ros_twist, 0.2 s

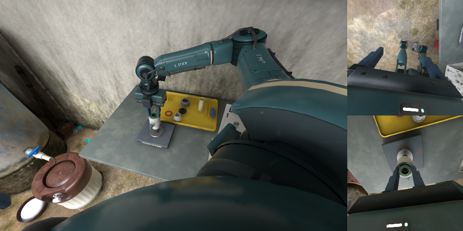R 432 -281 931, 0 -1 -100, -86 -50 0, 33. L 313 163 1096, 0 0 -100, 0 -100 0, 110. Base. Head -45 46. Camera 86 -57 1340, 49 -49 -72, -71 -71 0

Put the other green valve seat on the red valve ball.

right_twist: {linear: {x: 0.000, y: 0.000, z: 0.000}, angular: {x: 0.00, y: 0.00, z: 0.00}}
right_gripper: {position: 0.044}
left_twist: {linear: {x: 0.000, y: 0.000, z: 0.000}, angular: {x: 0.00, y: 0.00, z: 0.00}}
left_gripper: {position: 0.110}
cmd_vel: {linear: {x: 0.000, y: 0.000}, angular: {z: 0.00}}
head: {pan: 0.00, tilt: 0.00}
